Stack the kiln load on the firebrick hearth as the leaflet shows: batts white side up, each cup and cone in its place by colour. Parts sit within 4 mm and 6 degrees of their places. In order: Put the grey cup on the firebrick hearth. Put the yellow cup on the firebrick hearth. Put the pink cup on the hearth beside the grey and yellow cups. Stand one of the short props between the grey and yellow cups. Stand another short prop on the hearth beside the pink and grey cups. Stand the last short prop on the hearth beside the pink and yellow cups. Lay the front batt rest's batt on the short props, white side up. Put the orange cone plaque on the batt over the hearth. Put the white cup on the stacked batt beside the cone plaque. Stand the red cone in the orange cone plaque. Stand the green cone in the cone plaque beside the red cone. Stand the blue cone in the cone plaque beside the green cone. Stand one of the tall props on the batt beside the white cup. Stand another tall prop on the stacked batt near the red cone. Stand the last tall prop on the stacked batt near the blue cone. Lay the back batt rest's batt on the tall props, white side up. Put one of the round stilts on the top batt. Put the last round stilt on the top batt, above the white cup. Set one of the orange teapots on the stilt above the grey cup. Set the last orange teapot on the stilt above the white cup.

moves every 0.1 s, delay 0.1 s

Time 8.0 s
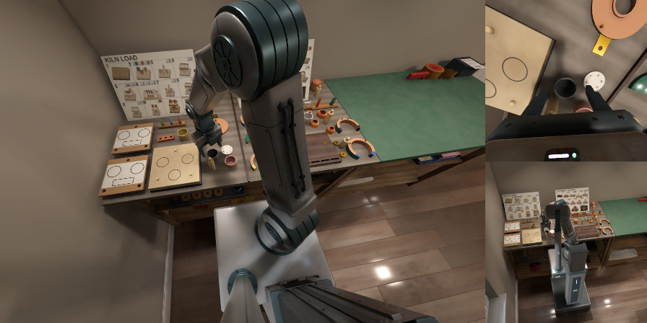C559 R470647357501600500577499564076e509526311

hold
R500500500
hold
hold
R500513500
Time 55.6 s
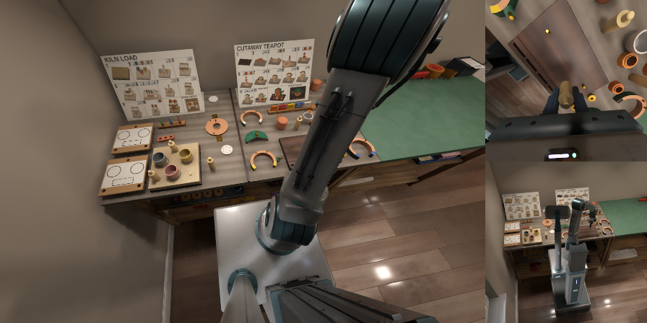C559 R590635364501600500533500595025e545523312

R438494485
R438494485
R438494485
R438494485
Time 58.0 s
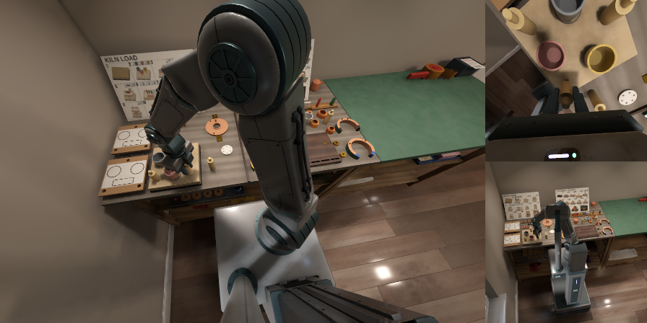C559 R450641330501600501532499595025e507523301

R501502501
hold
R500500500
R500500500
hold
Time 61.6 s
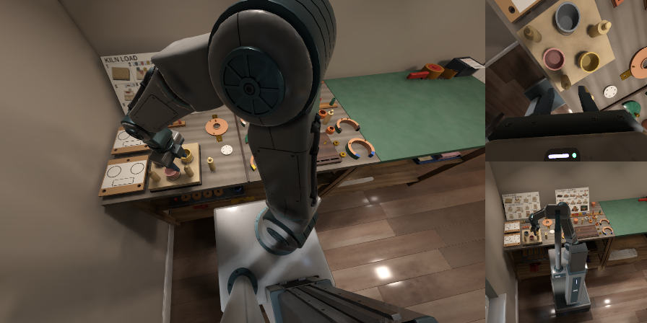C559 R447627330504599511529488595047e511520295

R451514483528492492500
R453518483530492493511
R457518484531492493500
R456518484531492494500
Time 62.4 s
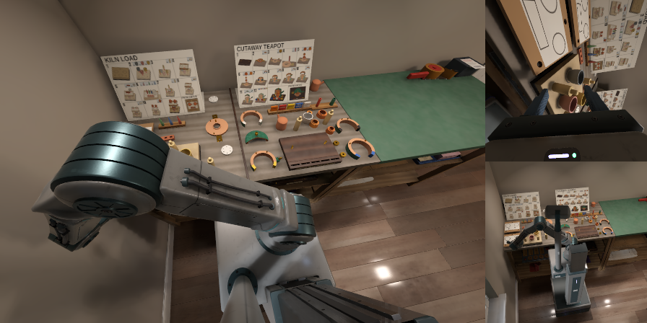C559 R410636318510555583503416555070e467544278

R459522485523494498500
R470522490517496499500
R483517497510497500500
R493511501505498500500
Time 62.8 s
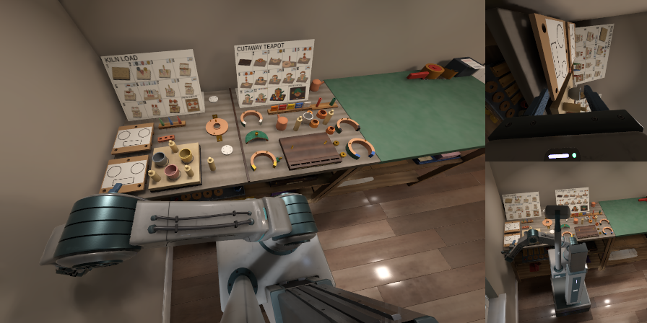C559 R391645310503522597497403522070e451568265

R499505503502499500500
R500503501
hold
hold
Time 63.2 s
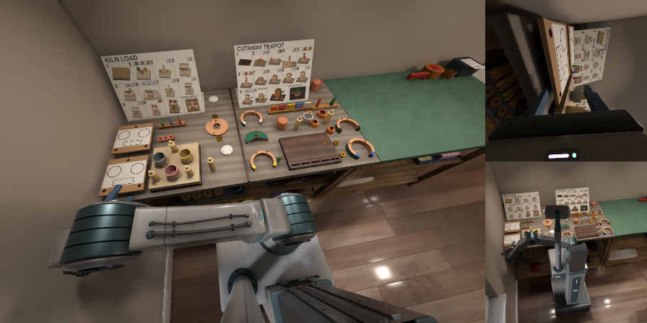C559 R390647311502519598497402519070e449573263

hold
R500501509
R500502517
R501503521
R501503519
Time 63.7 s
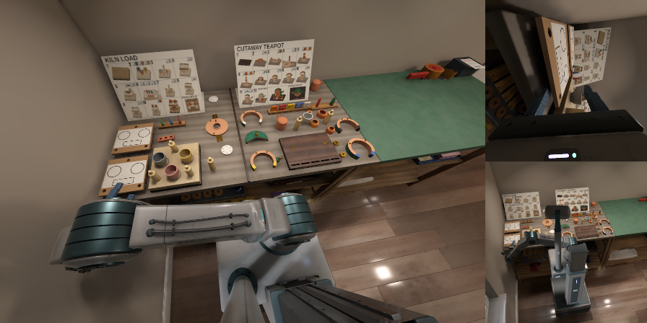C559 R390648314501519598497402520070e448573265

R501503515500499500500
R501502511
hold
R500500502
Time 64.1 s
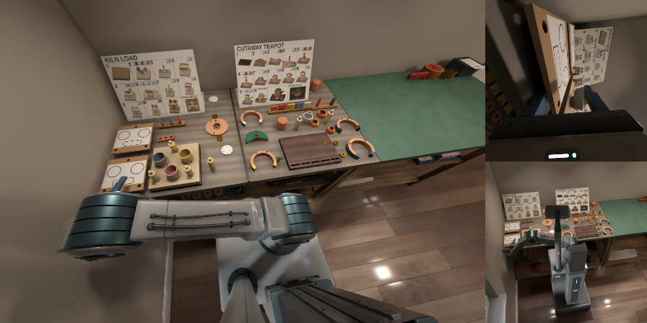C559 R390649320501519598497402519070e448573268

hold
R500500500500500500460
R500500500500500500460
R500500500500500500460
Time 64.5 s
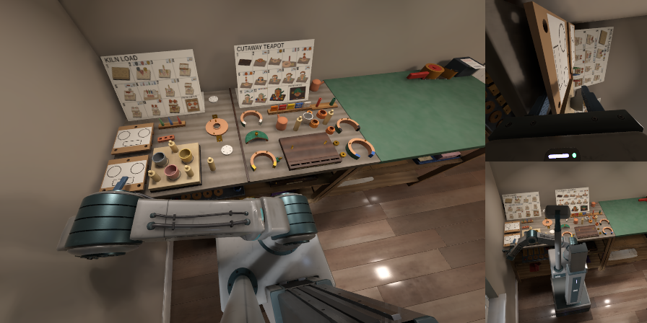C559 R390649321501519598497402519044e448573268

R500499500500500500469
hold
hold
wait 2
R500488500
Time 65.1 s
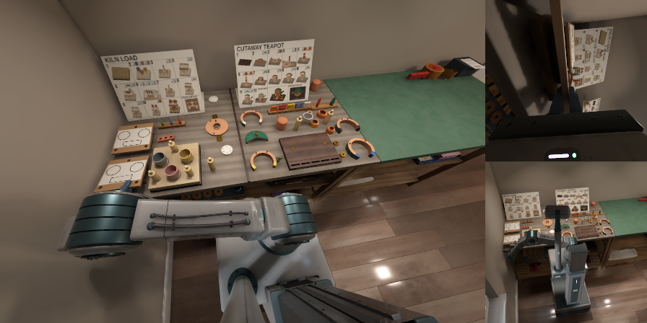C559 R390649321501519598497402519010e448573268

R501475500501500500500
R505459501506500502500
R511451502511500503500
R522453504512500503500
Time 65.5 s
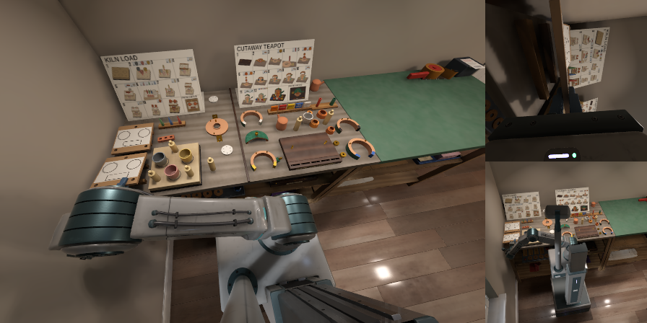C559 R391640321501518598496402518010e451567268

R534460506510501503500e519470499
R545473509508501502500
R549484510507501502500
R552493510506501501500
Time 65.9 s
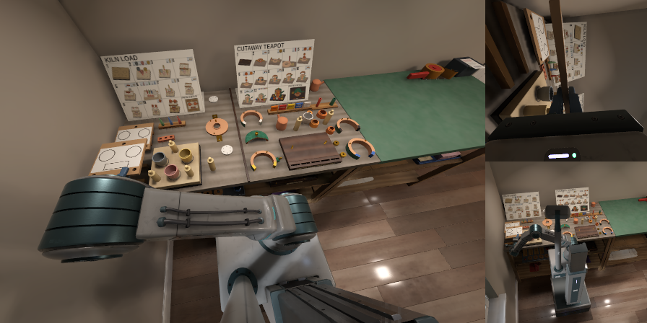C559 R404624324500505600499400505010e459554267

R552498510505501501500
R553502511
R552505510
R546508509
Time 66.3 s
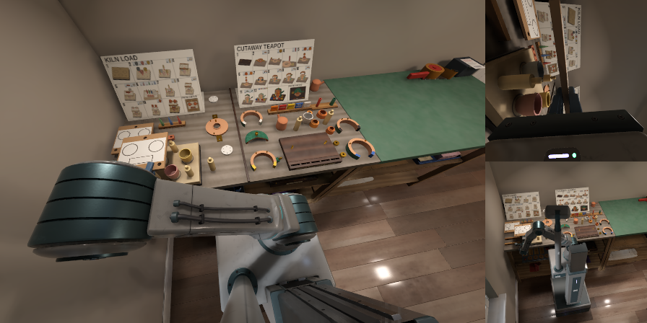C559 R426624328501500600499400500010e465547267

R538510507
R524510505
R511507502
R503504501
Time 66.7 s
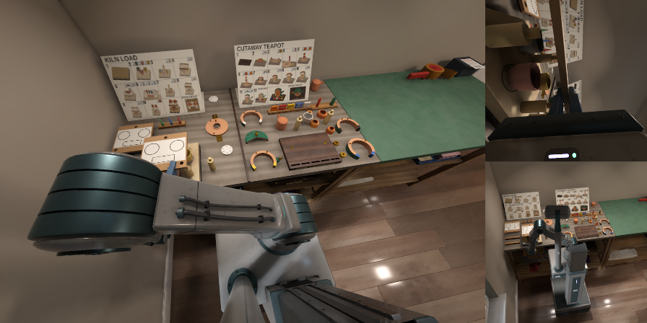C559 R441628331501500600499400500010e467545268

R501501500502500502500
R501500500
hold
R500499500502500501500
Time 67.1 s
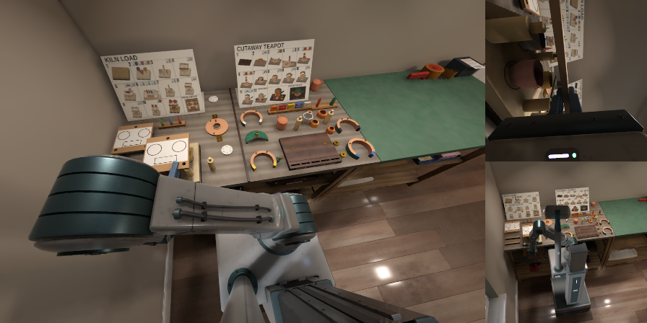C559 R442630331501500600500400500010e466546268

hold
R501498500
hold
hold
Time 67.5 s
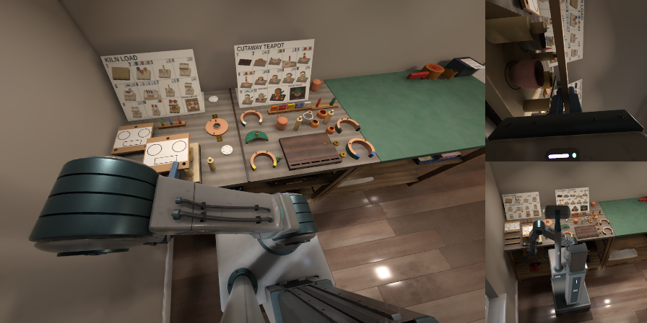C559 R442630331501500600500400500010e465546268

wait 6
R501501501502500502500
R500503501
R500504502503500502500
R500504501
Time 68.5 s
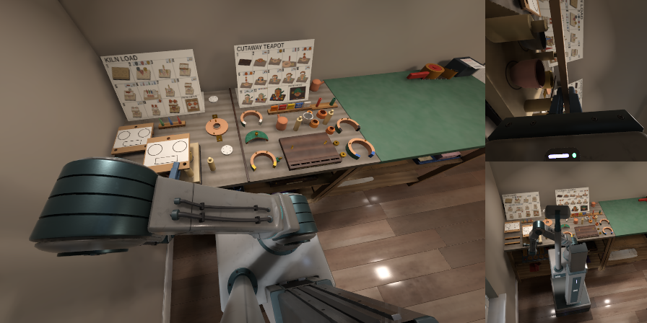C559 R442631332501499600501400499010e465547268

R501504500
R501505500
R501505500
R500504500
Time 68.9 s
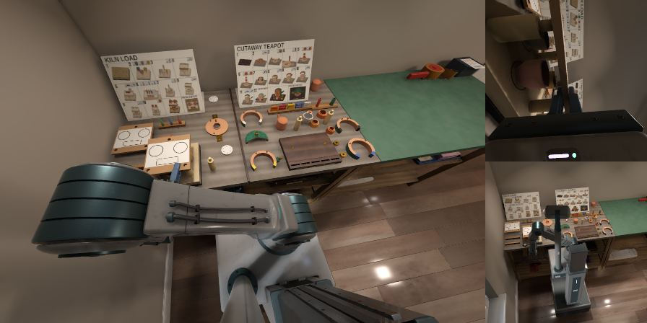C559 R442633332501498600502400498010e462550268

R500504500501500501500
R500504500
R501504500
R501504500
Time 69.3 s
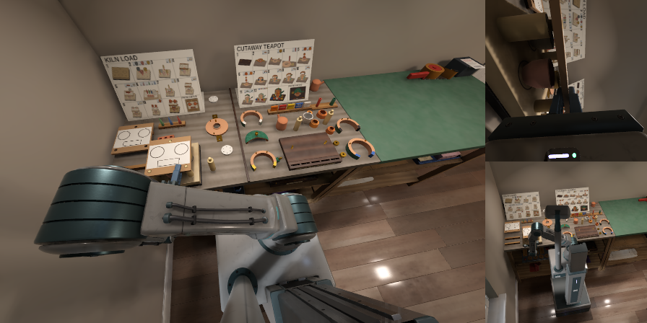C559 R442636332501499600501400499010e461552268

R501503500
hold
hold
R500499500
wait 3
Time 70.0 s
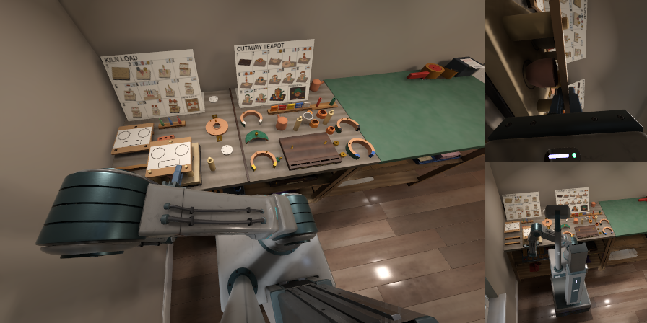C559 R442637332501499600501400499010e460553268

R500500500500500500510
R500500500500500500509
hold
hold
hold
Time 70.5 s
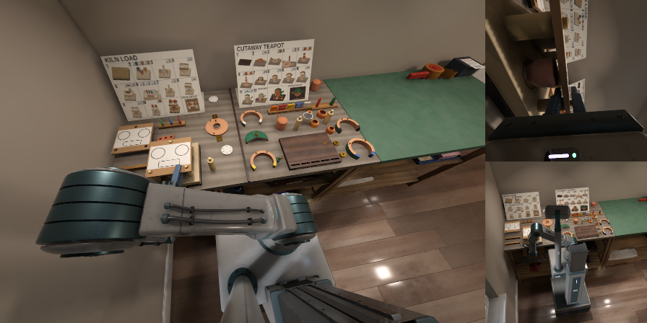C559 R442637332501499600501400499019e460553268

hold
R500500492
R500501482
R501501474
